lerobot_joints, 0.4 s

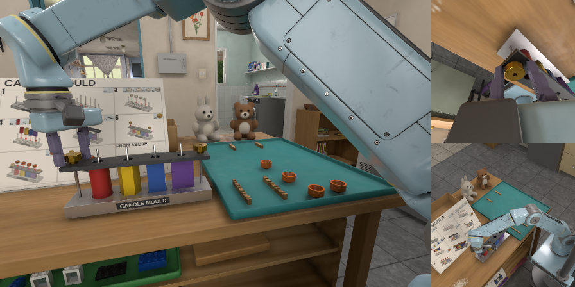R joints -51 39 11 67 -33 89 -16, 391 506 111, 0 0 -100, 78 -63 0, 37. Torso joints 350. Base. Camera -26 321 232, 94 -23 -25, -24 -97 -1
{"j1.pos": -50.9, "j2.pos": 38.8, "j3.pos": 11.0, "j4.pos": 67.3, "j5.pos": -33.0, "j6.pos": 88.9, "j7.pos": -15.7, "grip.pos": 52, "t1.pos": 349.5, "forward.pos": 0.0, "left.pos": 0.0, "turn_left.pos": 0.0}

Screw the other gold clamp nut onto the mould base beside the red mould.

{"j1.pos": -44.3, "j2.pos": 37.6, "j3.pos": 21.7, "j4.pos": 71.7, "j5.pos": -39.1, "j6.pos": 87.3, "j7.pos": -61.2, "grip.pos": 51, "t1.pos": 349.5, "forward.pos": 0.0, "left.pos": -0.1, "turn_left.pos": 0.0}
